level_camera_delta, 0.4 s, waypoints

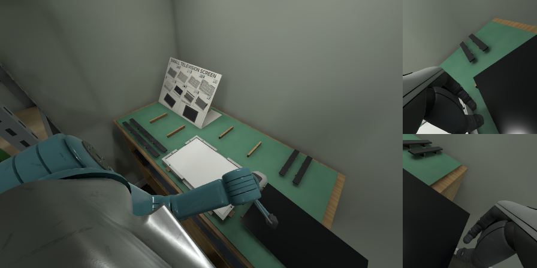R 419 529 -21, -14 97 18, 76 -1 65, 4, tips 15 33 124, 16 60 125, 7 44 74. L 175 495 222, 5 100 -1, -66 2 -75, 4, tips 16 -33 124, 16 -61 125, 6 -44 75. Base. Head 45 43. Camera 555, 0 69 73, 100 0 0

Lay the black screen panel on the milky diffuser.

R502504500500500500499t500502500i500499500m500500499 L503505501500500500500t500500500i500501500m500500500 B500500500
